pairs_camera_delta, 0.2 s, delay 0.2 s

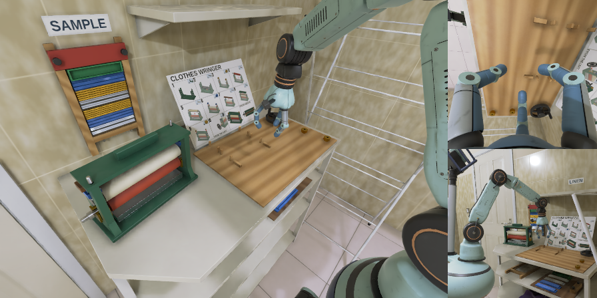R 162 -77 727, -11 77 63, -36 -62 69, 61, tips 0 -38 147, 33 19 147, -33 19 147. Base. Camera 524, 3 -80 -60

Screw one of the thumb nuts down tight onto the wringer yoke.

position x=+88 y=-5 z=+52 rotation rx=-1.5 ry=+8.7 rz=+5.0 grip=+1 thumb thumb_x=+0 thumb_y=+0 thumb_z=+0 index index_x=+0 index_y=+0 index_z=+0 middle middle_x=+0 middle_y=+0 middle_z=+0 | base forward=+0 left=+0 turn_left=+0.0
